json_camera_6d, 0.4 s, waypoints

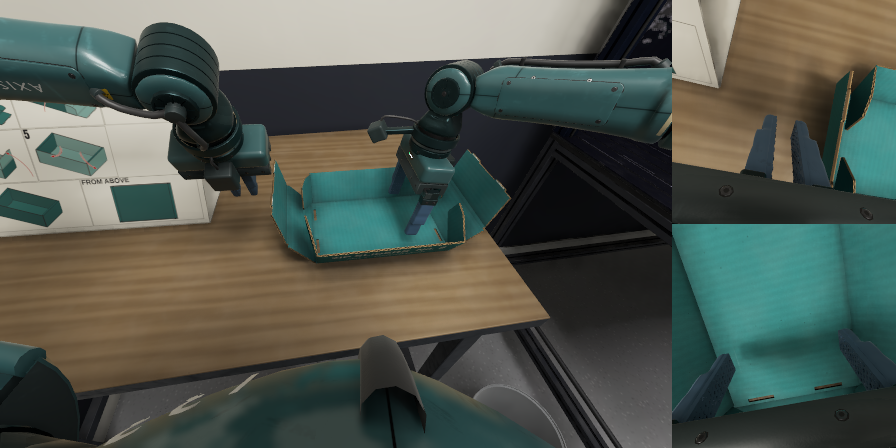R 125 -32 502, -16 70 70, -12 -71 69, 100. L -146 -58 431, -5 33 94, 99 -8 8, 16. Base. Head 8 46. Camera 1177, 0 -70 -72
{"right": {"position": [0.125, -0.032, 0.502], "rotation": [-0.981, -0.025, -0.194, -0.118, -0.712, 0.692], "gripper": 0.100}, "left": {"position": [-0.146, -0.058, 0.431], "rotation": [-0.098, -0.941, 0.323, 0.994, -0.076, 0.079], "gripper": 0.016}, "base": [0.000, 0.000, 0.000], "head": [0.145, 0.797]}

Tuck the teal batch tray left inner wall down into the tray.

{"right": {"position": [0.156, -0.083, 0.456], "rotation": [-0.991, 0.045, -0.123, -0.118, -0.709, 0.695], "gripper": 0.100}, "left": {"position": [-0.146, -0.058, 0.432], "rotation": [-0.099, -0.941, 0.322, 0.994, -0.077, 0.081], "gripper": 0.016}, "base": [0.000, 0.000, 0.000], "head": [0.145, 0.797]}
